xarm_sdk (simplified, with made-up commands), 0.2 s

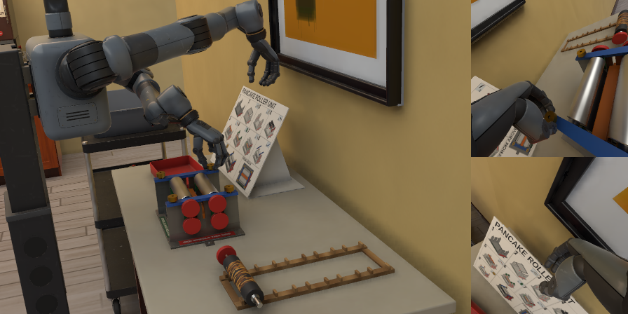R 658 126 315, -36 0 -93, 93 11 -36, 27, tips 17 25 124, 25 69 125, 6 69 124, -15 69 121. L 405 -70 124, 1 0 -100, -76 65 -1, 16, tips 14 -30 123, 25 -63 123, 6 -62 122, -13 -40 62. Base. Camera -102 -1621 666, 34 89 -31, 92 -37 -8
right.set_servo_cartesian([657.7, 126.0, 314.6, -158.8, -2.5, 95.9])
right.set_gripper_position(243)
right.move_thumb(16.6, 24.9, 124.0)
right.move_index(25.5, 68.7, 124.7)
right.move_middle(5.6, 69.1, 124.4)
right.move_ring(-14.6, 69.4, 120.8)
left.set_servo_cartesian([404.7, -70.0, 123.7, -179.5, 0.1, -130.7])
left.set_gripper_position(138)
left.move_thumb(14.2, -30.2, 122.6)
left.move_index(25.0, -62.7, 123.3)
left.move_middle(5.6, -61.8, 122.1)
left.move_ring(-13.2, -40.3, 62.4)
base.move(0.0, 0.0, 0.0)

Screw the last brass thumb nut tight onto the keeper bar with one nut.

right.set_servo_cartesian([658.4, 124.8, 314.3, -158.8, -2.5, 95.9])
right.set_gripper_position(241)
right.move_thumb(16.7, 24.9, 124.0)
right.move_index(25.9, 68.0, 124.5)
right.move_middle(5.6, 69.6, 124.8)
right.move_ring(-14.3, 69.5, 120.8)
left.set_servo_cartesian([405.9, -72.4, 125.1, -179.2, 0.1, -137.5])
left.set_gripper_position(2)
left.move_thumb(22.2, -68.7, 103.7)
left.move_index(23.0, -43.8, 116.4)
left.move_middle(5.6, -46.0, 115.1)
left.move_ring(-13.2, -40.2, 59.4)
base.move(0.1, 0.0, 0.0)
